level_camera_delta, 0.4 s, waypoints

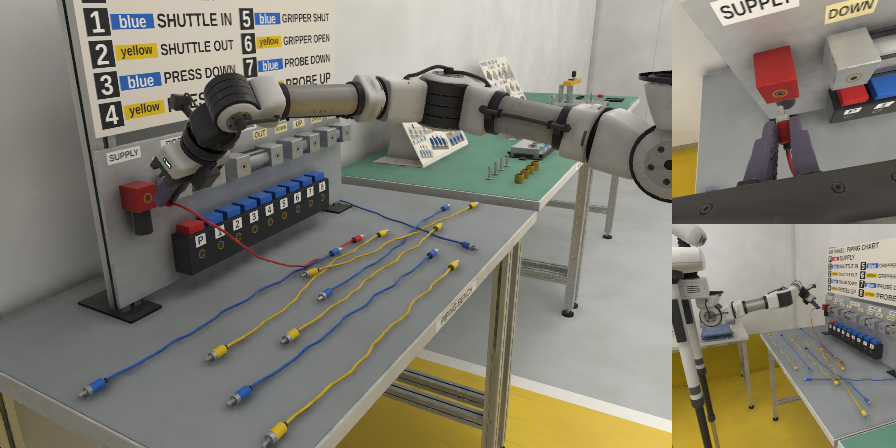R -284 263 904, -60 71 37, 52 0 85, 14. Base. Camera 488, -1 33 94, 100 3 0

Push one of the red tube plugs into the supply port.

R489501510500500501486
